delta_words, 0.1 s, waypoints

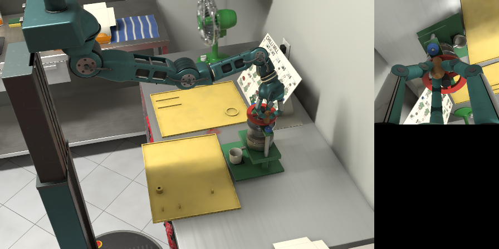R 262 1069 1318, -3 100 3, -77 -4 64, 16, tips 0 -15 151, 15 9 151, -15 9 150. Base. Camera 1356, -3 64 77, 100 4 0

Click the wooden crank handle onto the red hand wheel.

R left 2 up 4 away 2 tipaway 0 close 2t500525485i469482476m531482477 B500500500
